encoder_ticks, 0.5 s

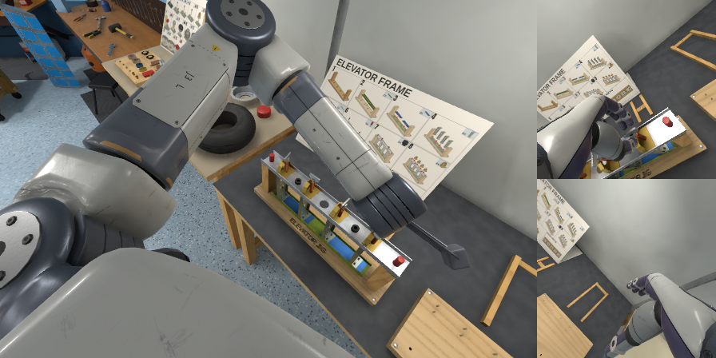R joints 117 90 -68 108 -86 102 -161, 392 -469 557, 0 0 -100, 100 0 0, 96, tips 15 -12 123, 21 106 124, 4 106 125, -13 107 122, -28 104 102. L joints 101 14 -114 120 49 -71 104, 445 -39 230, 0 0 -100, -97 26 0, 20, tips 15 -29 124, 23 -64 126, 6 -65 125, -10 -40 66, -21 -39 59. Torso joints 860. Base. Camera 112 42 705, 51 34 -79, 56 -83 0
3377,3069,1279,3275,1066,3205,211,96,15,-12,123,21,106,124,4,106,125,-13,107,122,-28,104,102,3193,2210,750,3416,2603,1241,3230,20,15,-29,124,23,-64,126,6,-65,125,-10,-40,66,-21,-39,59,860,0,0,2048

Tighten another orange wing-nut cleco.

3377,3068,1280,3273,1066,3206,210,96,15,-12,123,21,106,124,4,106,125,-13,107,122,-28,104,102,3209,2244,727,3425,2580,1354,3119,8,15,-34,124,24,-57,126,6,-60,125,-10,-41,66,-21,-39,59,859,0,0,2048
